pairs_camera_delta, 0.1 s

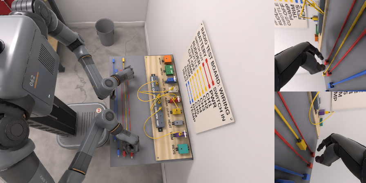R -26 299 757, 5 95 31, 99 -1 -15, 8, tips 17 29 123, 25 63 125, 6 44 75, -13 41 67. L -63 -123 936, -9 -47 88, -97 23 2, 7, tips 17 -29 124, 25 -63 125, 6 -44 75, -13 -40 67. Base. Camera 850, 5 -38 -92

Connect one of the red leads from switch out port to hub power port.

R: position x=-1 y=+3 z=+9 rotation rx=+0.0 ry=+0.0 rz=+0.0 grip=+1 thumb thumb_x=+0 thumb_y=+0 thumb_z=+0 index index_x=+0 index_y=+0 index_z=+0 middle middle_x=+0 middle_y=+0 middle_z=+0 ring ring_x=+0 ring_y=+0 ring_z=+0 | L: position x=+5 y=+2 z=+6 rotation rx=-0.1 ry=+0.1 rz=+0.1 grip=+1 thumb thumb_x=+0 thumb_y=+0 thumb_z=+0 index index_x=+1 index_y=+0 index_z=+0 middle middle_x=+0 middle_y=+0 middle_z=+0 ring ring_x=+0 ring_y=+0 ring_z=+0 | base forward=+0 left=+0 turn_left=+0.0
